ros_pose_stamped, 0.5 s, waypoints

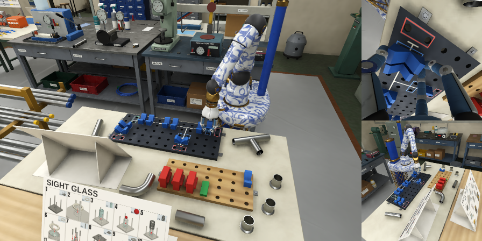R 360 -125 59, 6 -3 -100, 100 2 6, 49, tips 0 -79 145, 8 5 147, -9 4 148. Base. Camera 1293 -19 818, -77 -21 -60, -26 97 -1
pose: {position: {x: 0.3598, y: -0.1252, z: 0.0587}, orientation: {x: 0.699, y: 0.714, z: 0.009, w: 0.032}}
gripper: {position: 0.0494}
thumb: {thumb_x: 0.0000, thumb_y: -0.0785, thumb_z: 0.1454}
index: {index_x: 0.0085, index_y: 0.0047, index_z: 0.1471}
middle: {middle_x: -0.0088, middle_y: 0.0045, middle_z: 0.1479}
base: {forward: 0.0000, left: 0.0000, turn_left: 0.000}

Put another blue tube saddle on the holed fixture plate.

pose: {position: {x: 0.3592, y: -0.1259, z: 0.0422}, orientation: {x: 0.700, y: 0.714, z: 0.009, w: 0.032}}
gripper: {position: 0.0346}
thumb: {thumb_x: 0.0000, thumb_y: -0.0639, thumb_z: 0.1489}
index: {index_x: 0.0021, index_y: -0.0066, index_z: 0.1408}
middle: {middle_x: -0.0037, middle_y: -0.0061, middle_z: 0.1430}
